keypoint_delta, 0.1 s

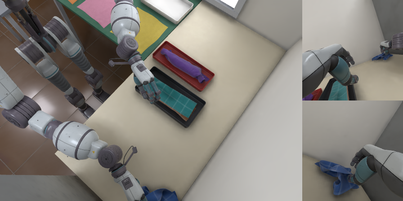R -27 979 -110, 34 75 -57, 38 -66 -64, 36, tips 21 30 153, 30 86 155, 6 86 155. L -9 912 348, 23 74 -63, -57 63 53, 45, tips 21 -25 153, 30 -90 155, 6 -91 155. Base. Camera 1047, 0 94 34, 100 0 0

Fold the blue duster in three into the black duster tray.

R496501497498503503501497498t500499500i500500500m500500500 L500500500497503502502497498t500500500i500500500m500500500 B500500500
